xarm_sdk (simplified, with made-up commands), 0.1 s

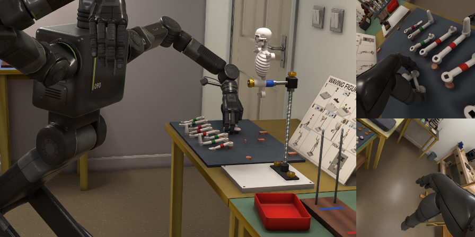R 406 -456 429, 0 0 -100, 50 -86 0, 96, tips 15 -12 123, 21 106 124, 4 106 125, -13 107 122, -28 104 102. L 302 562 15, -1 0 -100, -52 85 0, 60, tips 15 -9 125, 25 -83 125, 6 -85 125, -10 -40 60, -21 -40 54. Base. Camera 1025 -1500 617, -40 88 -25, 91 42 3
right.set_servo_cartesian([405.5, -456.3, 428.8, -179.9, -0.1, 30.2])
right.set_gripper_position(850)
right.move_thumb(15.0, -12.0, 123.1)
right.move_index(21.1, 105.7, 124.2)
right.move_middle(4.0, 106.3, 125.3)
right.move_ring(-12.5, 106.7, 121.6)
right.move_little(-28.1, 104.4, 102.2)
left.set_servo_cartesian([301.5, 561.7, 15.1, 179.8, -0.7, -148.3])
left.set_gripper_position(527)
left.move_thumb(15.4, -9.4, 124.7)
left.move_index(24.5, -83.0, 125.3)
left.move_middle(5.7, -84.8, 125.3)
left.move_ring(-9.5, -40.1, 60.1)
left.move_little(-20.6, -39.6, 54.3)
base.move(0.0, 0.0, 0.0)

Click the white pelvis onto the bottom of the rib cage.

right.set_servo_cartesian([405.3, -456.2, 428.9, -179.8, -0.1, 30.2])
left.set_servo_cartesian([301.6, 561.3, 17.2, 179.8, -0.7, -148.3])
left.set_gripper_position(395)
left.move_thumb(16.5, -29.9, 122.6)
left.move_index(23.1, -73.2, 124.5)
left.move_middle(6.0, -72.8, 123.4)
left.move_ring(-9.5, -41.1, 57.1)
left.move_little(-20.6, -39.6, 52.3)
base.move(-0.1, -0.1, 0.0)
